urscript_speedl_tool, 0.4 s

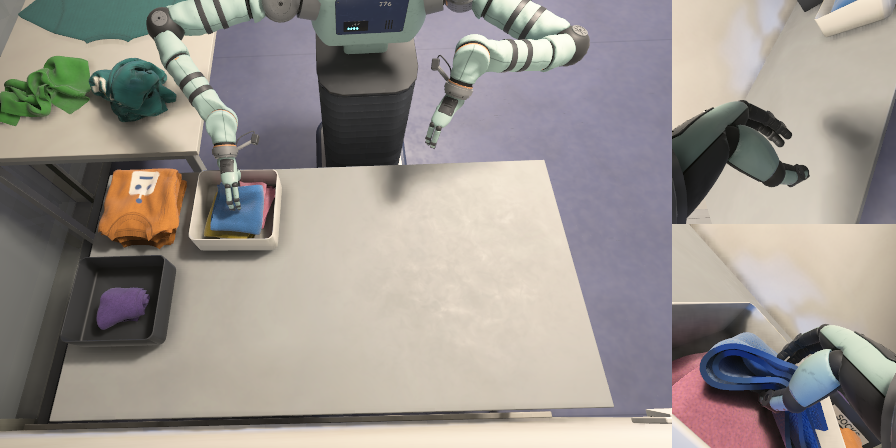R -292 959 523, 4 91 -42, 9 -42 -90, 41, tips 13 13 105, 18 67 105, 3 66 106. L 225 855 645, 0 100 0, 47 0 88, 36, tips 13 -15 105, 18 -64 105, 3 -63 105. Base. Camera 1797, -3 91 42, 100 3 0

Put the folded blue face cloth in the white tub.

speedl(in_tool([0.001, -0.026, -0.015, 0.08, 0.00, 0.00]), a=5) # right
rq_move(102) # right
set_thumb([0.000, 0.000, 0.000]) # right
set_index([0.000, 0.000, 0.000]) # right
set_middle([0.000, 0.000, 0.000]) # right
speedl(in_tool([0.000, 0.000, 0.000, 0.00, 0.00, 0.00]), a=5) # left
rq_move(140) # left
set_thumb([0.000, 0.000, 0.000]) # left
set_index([0.000, 0.000, 0.000]) # left
set_middle([0.000, 0.000, 0.000]) # left
set_base([0.000, 0.000, 0.000])
